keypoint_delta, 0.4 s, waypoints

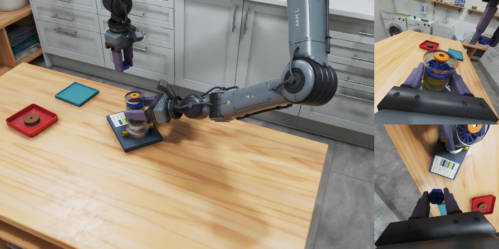R -199 620 1080, 0 100 0, -56 0 -83, 36. L -156 692 940, -91 26 31, 32 0 95, 61. Base. Camera 809, 1 63 78, 100 -1 0

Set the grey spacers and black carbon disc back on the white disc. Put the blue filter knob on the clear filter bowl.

R503500489495500496506500503 L499505499499500495503500506 B500500500
